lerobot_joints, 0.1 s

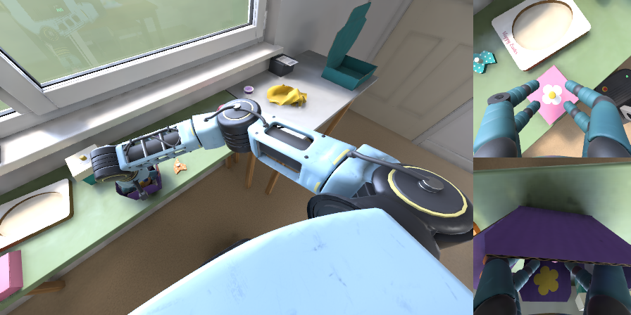R joints 81 -9 -98 69 61 -73 -15, 503 140 26, 39 7 -92, -17 99 0, 48, tips 19 -31 131, 19 33 131, -19 28 131, -19 -28 131. L joints 49 110 -68 99 -59 53 -140, 388 539 89, 37 -21 -90, -49 -87 0, 37, tips 19 26 131, 19 -27 131, -19 -27 131, -19 27 131. Torso joints 602. Base. Camera 116 -31 531, 50 -27 -82, -48 -88 0
{"right_j1.pos": 80.6, "right_j2.pos": -8.7, "right_j3.pos": -98.3, "right_j4.pos": 69.4, "right_j5.pos": 60.7, "right_j6.pos": -72.9, "right_j7.pos": -15.1, "right_grip.pos": 43, "right_thumb_x.pos": 18.7, "right_thumb_y.pos": -31.5, "right_thumb_z.pos": 131.3, "right_index_x.pos": 18.6, "right_index_y.pos": 32.7, "right_index_z.pos": 131.2, "right_middle_x.pos": -18.6, "right_middle_y.pos": 27.9, "right_middle_z.pos": 130.5, "right_ring_x.pos": -18.6, "right_ring_y.pos": -28.0, "right_ring_z.pos": 130.5, "left_j1.pos": 49.3, "left_j2.pos": 110.0, "left_j3.pos": -68.4, "left_j4.pos": 98.5, "left_j5.pos": -59.1, "left_j6.pos": 53.2, "left_j7.pos": -139.5, "left_grip.pos": 33, "left_thumb_x.pos": 18.6, "left_thumb_y.pos": 26.4, "left_thumb_z.pos": 131.1, "left_index_x.pos": 18.6, "left_index_y.pos": -26.5, "left_index_z.pos": 131.3, "left_middle_x.pos": -18.6, "left_middle_y.pos": -26.7, "left_middle_z.pos": 131.2, "left_ring_x.pos": -18.6, "left_ring_y.pos": 26.7, "left_ring_z.pos": 131.4, "t1.pos": 602.0, "forward.pos": 0.0, "left.pos": 0.0, "turn_left.pos": 0.0}

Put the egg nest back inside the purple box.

{"right_j1.pos": 80.6, "right_j2.pos": -8.7, "right_j3.pos": -98.3, "right_j4.pos": 69.4, "right_j5.pos": 60.6, "right_j6.pos": -72.9, "right_j7.pos": -15.0, "right_grip.pos": 53, "right_thumb_x.pos": 18.7, "right_thumb_y.pos": -37.6, "right_thumb_z.pos": 131.3, "right_index_x.pos": 18.6, "right_index_y.pos": 37.9, "right_index_z.pos": 131.2, "right_middle_x.pos": -18.6, "right_middle_y.pos": 36.0, "right_middle_z.pos": 130.5, "right_ring_x.pos": -18.6, "right_ring_y.pos": -36.1, "right_ring_z.pos": 130.5, "left_j1.pos": 49.3, "left_j2.pos": 110.0, "left_j3.pos": -68.4, "left_j4.pos": 98.5, "left_j5.pos": -59.1, "left_j6.pos": 53.2, "left_j7.pos": -139.5, "left_grip.pos": 33, "left_thumb_x.pos": 18.6, "left_thumb_y.pos": 26.5, "left_thumb_z.pos": 131.1, "left_index_x.pos": 18.6, "left_index_y.pos": -26.6, "left_index_z.pos": 131.2, "left_middle_x.pos": -18.6, "left_middle_y.pos": -26.8, "left_middle_z.pos": 131.2, "left_ring_x.pos": -18.6, "left_ring_y.pos": 26.8, "left_ring_z.pos": 131.4, "t1.pos": 602.0, "forward.pos": -0.1, "left.pos": 0.2, "turn_left.pos": 0.0}
